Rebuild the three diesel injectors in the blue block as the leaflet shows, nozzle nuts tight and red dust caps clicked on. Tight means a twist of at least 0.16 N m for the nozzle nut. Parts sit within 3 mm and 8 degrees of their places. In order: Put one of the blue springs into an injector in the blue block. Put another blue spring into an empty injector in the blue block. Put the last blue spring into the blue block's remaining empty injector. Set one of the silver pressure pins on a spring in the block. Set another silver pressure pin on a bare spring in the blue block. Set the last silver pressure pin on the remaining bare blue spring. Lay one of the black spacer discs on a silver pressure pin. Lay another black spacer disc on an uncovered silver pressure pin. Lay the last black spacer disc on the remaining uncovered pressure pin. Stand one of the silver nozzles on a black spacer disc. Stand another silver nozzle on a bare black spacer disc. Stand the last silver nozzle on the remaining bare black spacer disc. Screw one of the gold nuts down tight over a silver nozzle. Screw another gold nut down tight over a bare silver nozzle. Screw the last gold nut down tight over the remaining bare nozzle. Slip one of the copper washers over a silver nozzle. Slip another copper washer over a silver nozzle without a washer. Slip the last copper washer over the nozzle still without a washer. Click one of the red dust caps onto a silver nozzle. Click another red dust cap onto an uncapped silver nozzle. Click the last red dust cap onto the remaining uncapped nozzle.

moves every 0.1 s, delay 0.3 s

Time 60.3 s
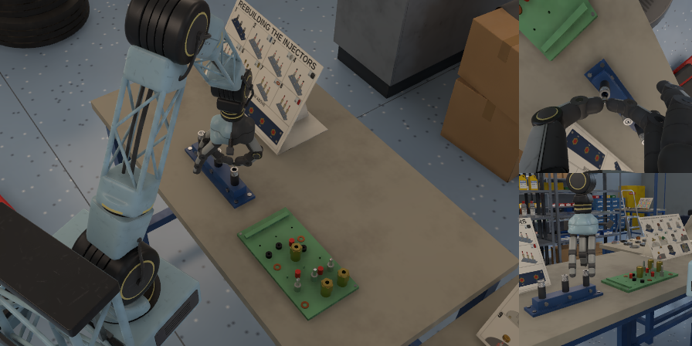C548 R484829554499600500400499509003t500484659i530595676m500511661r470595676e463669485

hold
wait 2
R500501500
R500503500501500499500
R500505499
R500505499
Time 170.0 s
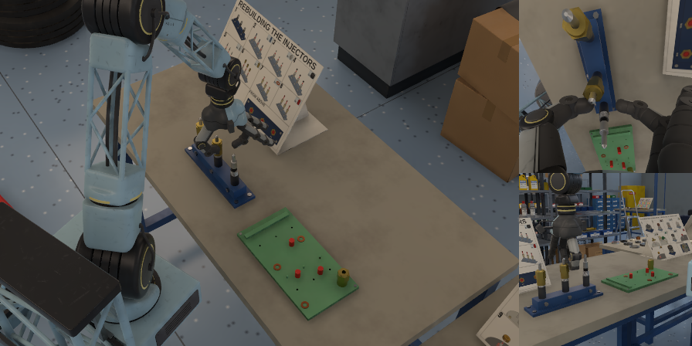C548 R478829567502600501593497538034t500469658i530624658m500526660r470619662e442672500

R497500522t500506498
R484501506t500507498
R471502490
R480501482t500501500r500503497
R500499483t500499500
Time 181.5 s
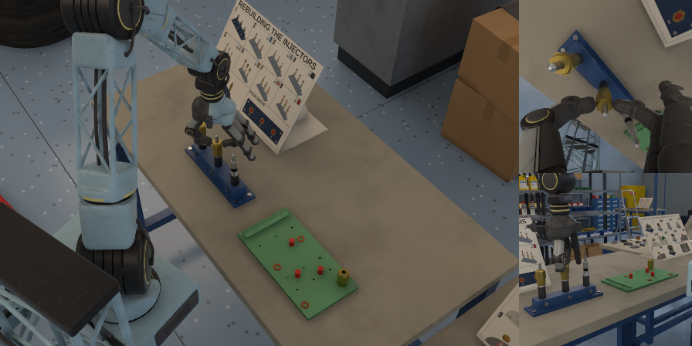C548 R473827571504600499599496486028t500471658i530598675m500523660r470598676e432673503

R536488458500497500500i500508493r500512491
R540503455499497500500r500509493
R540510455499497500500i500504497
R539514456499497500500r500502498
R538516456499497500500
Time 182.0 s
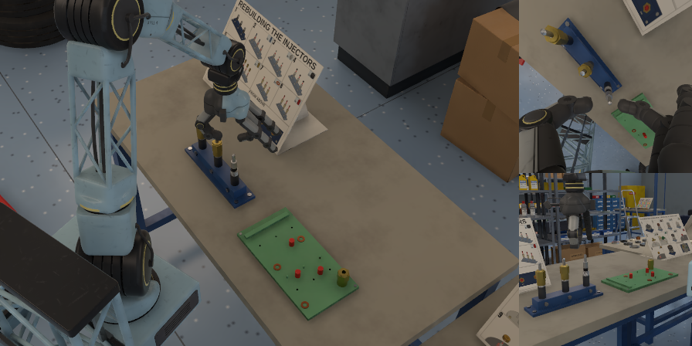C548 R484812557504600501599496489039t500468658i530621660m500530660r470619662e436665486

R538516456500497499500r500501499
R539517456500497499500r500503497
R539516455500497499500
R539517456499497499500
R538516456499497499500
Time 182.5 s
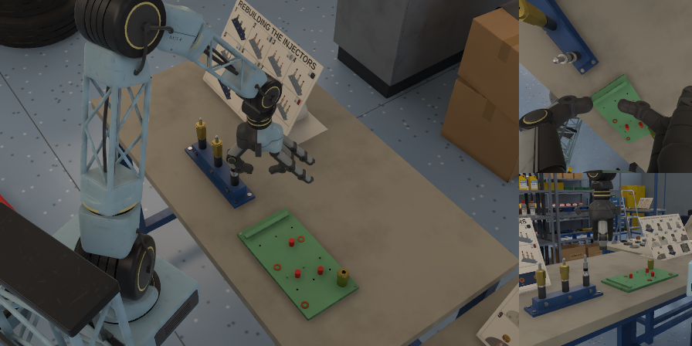C548 R503818537503600500600497495038t500468658i530625657m500530660r470622659e445664482

R538516456500497499500
R538516456500498499500
R537516457500498499500
R537515459500497499500e532510498
R537515458500497500500e533510496
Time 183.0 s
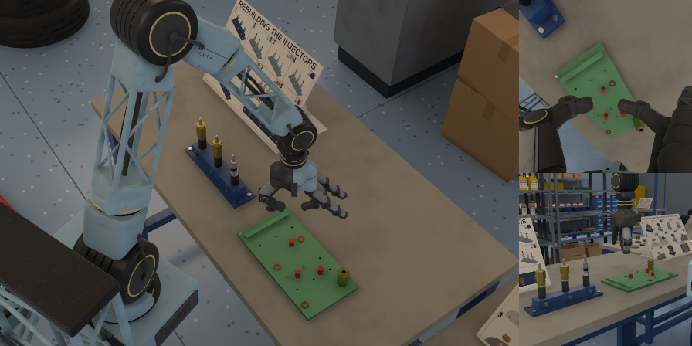C548 R525828511504600500600496501038t500468658i530625657m500530660r470622659e460666481

R535515459500497499500e534511492
R533515461500498499500e533511488
R527511469500498499500
R520508477
R512505486
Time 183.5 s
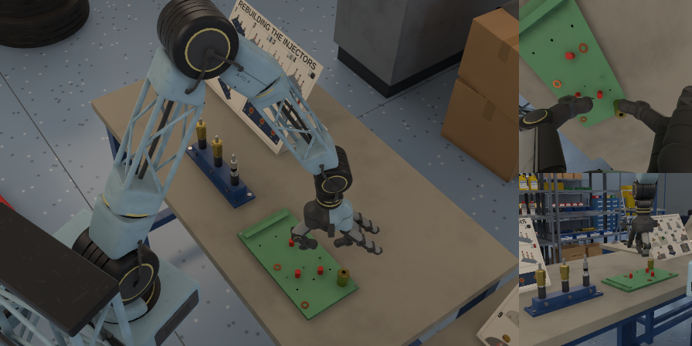C548 R545836489504600501600496507038t500468658i530625657m500530660r470622659e478672479

R507503493
R503501497
hold
hold
hold
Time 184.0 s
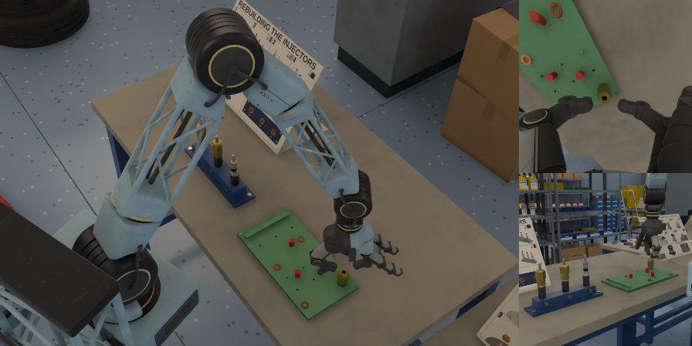C548 R555840478505600501600495508038t500468658i530625657m500530660r470622659e487675474

hold
R500507499
R499513499500499500500
R500516499
R500514500
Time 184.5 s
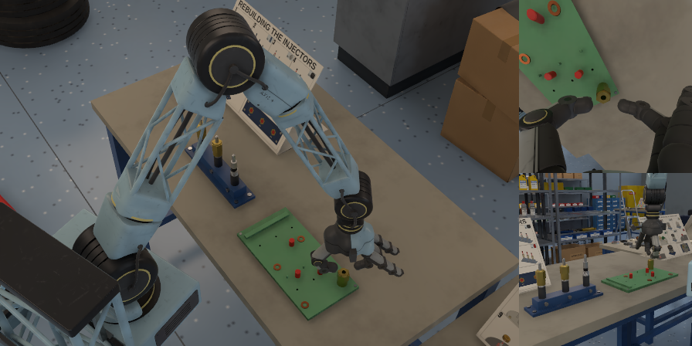C548 R555840478505600501600495508038t500468658i530625657m500530660r470622659e487675474

R499512500
R500508500
R500504500
hold
hold
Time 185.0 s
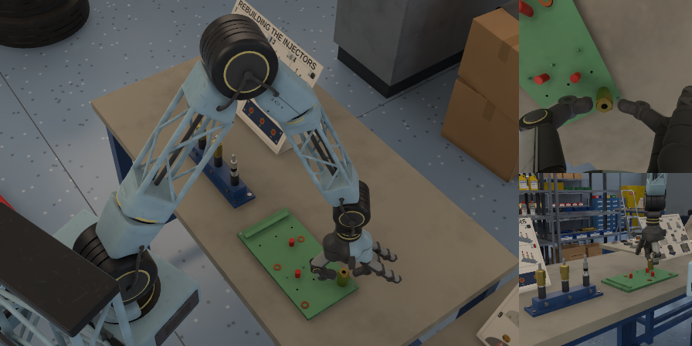C548 R555848478505600501599495509038t500468658i530625657m500530660r470622659e493679475

R500500500
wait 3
Rt500504500m500497500r500503497
R499501500t500505500m500495500
Rt500505500
Rm500495500r500503497
Rt500503500m500495500
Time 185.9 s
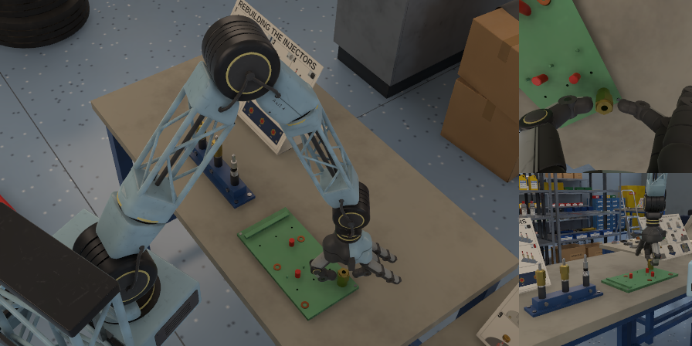C548 R555849478505600501599495509037t500469658i530625657m500529660r470622659e494679475

Rm500495500
Rt500503500m500495500
Rt500499499m500499499
Rt500501499i500498502m500497498r500502499
Rt500502498i500493506m500495497r500497503
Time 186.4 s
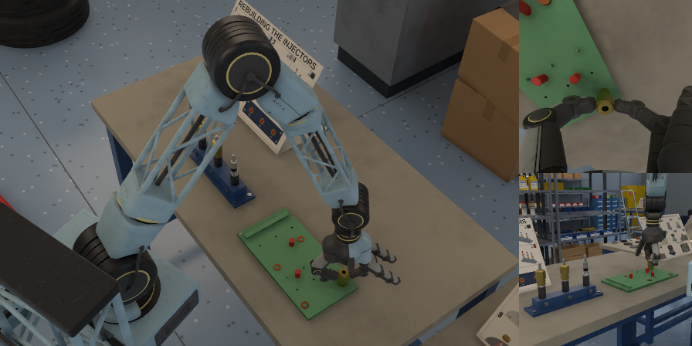C548 R555849478505600501599495509024t500474658i530625657m500521660r470621660e494679475

Ri500491508r500492506
Rt500504498i500491507m500494498
R500497501t500505499i500491506m500494498r500492506
R498487503500499500500t500505498i500494504m500492497r500492505
R494475507500497500500t500505498i500498501r500492505
R480471521500492500500t500506498i500502499m500491497r500492505
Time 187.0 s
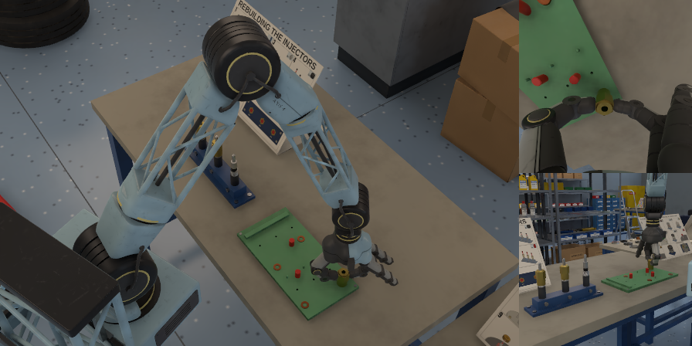C548 R555849478505600501599495509023t500474657i530615665m500520659r470615665e494679475

R468474535500488500500r500492505
R461478543499486500500
R460479544499485501500
R460479543500485501500
R461479543500485501500
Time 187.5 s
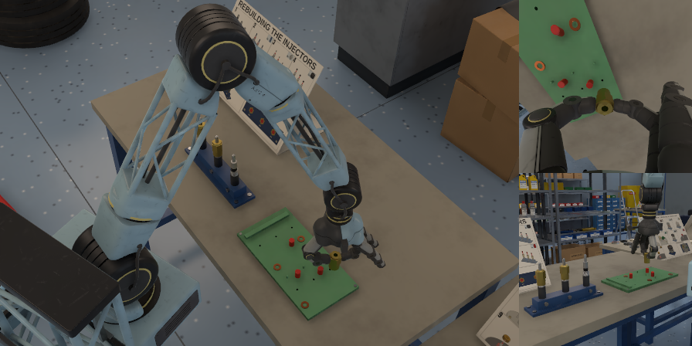C548 R547838486505600502598495519022t500475658i530606672m500520660r470603673e481672475

R460479543500485501500
R460479544500485501500
R460479543500486501500
R461479544501486500500
R461479544501485500500
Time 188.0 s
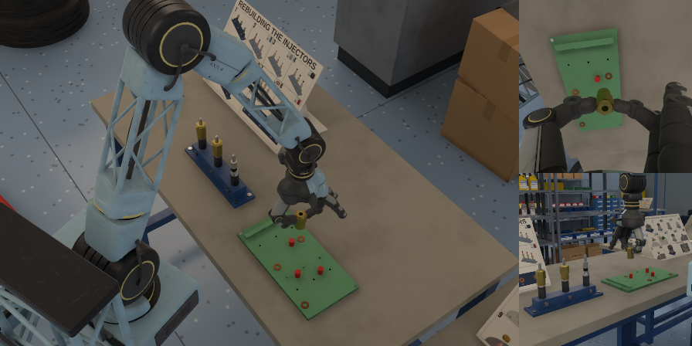C548 R526827509505600502589495545022t500475658i530608671m500520660r470600675e462665476

R461479543500485501500
R461479543500485501500
R461479543500486501500
R463480540500487501500
R467483537500488501500
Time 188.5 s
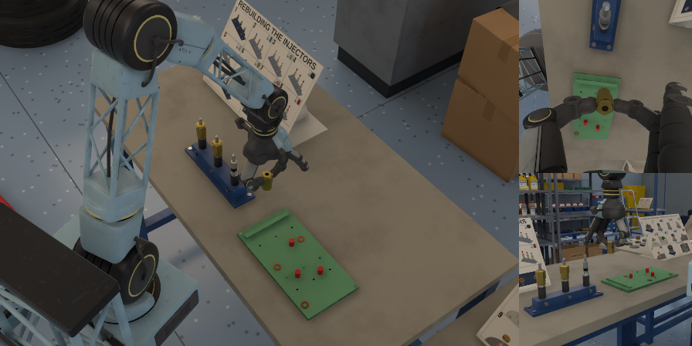C548 R505816532504600503574495567022t500475658i530608671m500520660r470600675e449661473

R475494528501493501500
R484503518
R493507509
R498505503
R500503499t500505498m500490495
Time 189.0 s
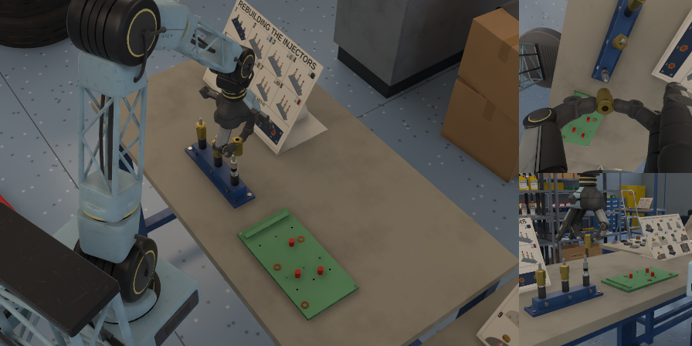C548 R488807550503600503558495581022t500475658i530608671m500520660r470600675e443661474

hold
hold
R500500500
hold
hold
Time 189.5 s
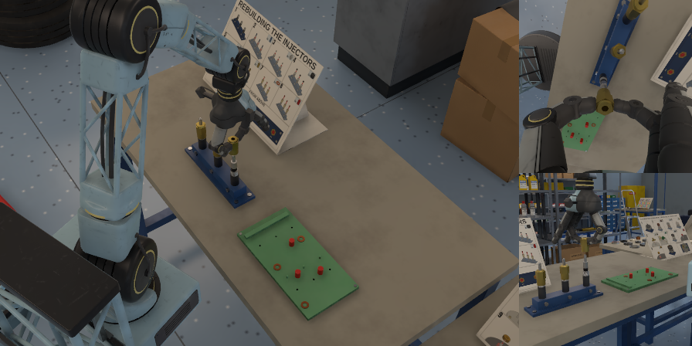C548 R485810554503600504558495582022t500475658i530608671m500520660r470600675e444662476

R501504500
R501509500501499499500
R501515501
R500518500501500500500
R500521500
R500522499
R500520500
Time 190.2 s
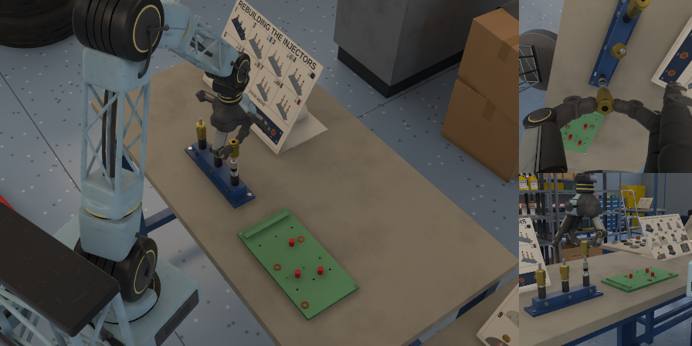C548 R485814554503600505557494582022t500475658i530608671m500520660r470600675e445663478

R500517500
R500511500
R500507499
hold
R500501500
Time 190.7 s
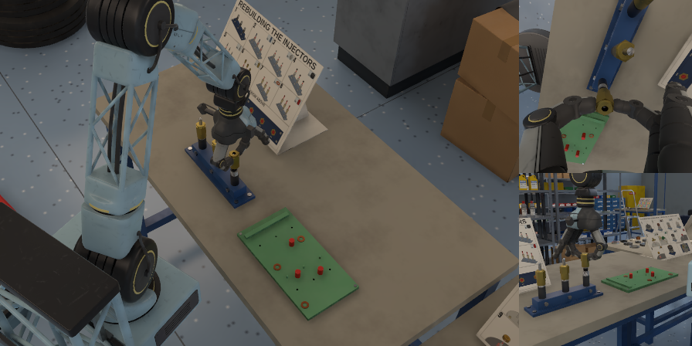C548 R485824554503600505557494582022t500475658i530608671m500520660r470600675e448666486

hold
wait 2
R500501499
R500503499
R500505500
R500505500
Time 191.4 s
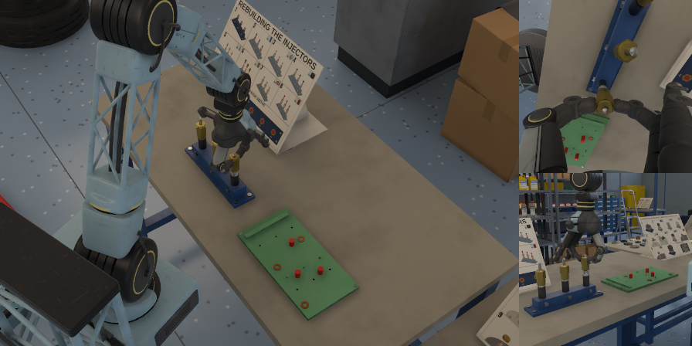C548 R485826554503600506557494582022t500475658i530608671m500520660r470600675e449667487

R500506500
R500505500
R500500500
hold
hold
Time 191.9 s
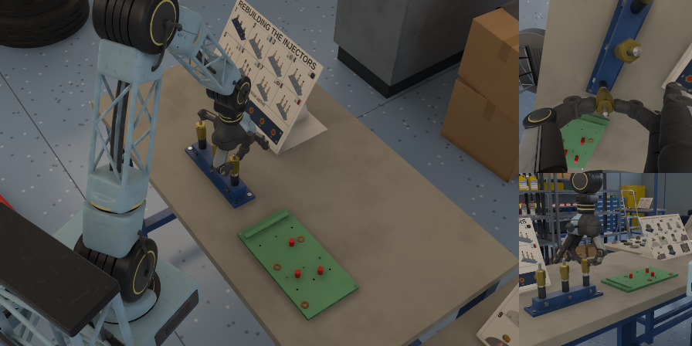C548 R485829554503600506557494582021t500475658i530608671m500520660r470600675e450667489

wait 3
R501500500500502500500
R501500500500512500500
R500500500500523500500
R500500500500533500500
R500500499500538499500
R500500499500535499500
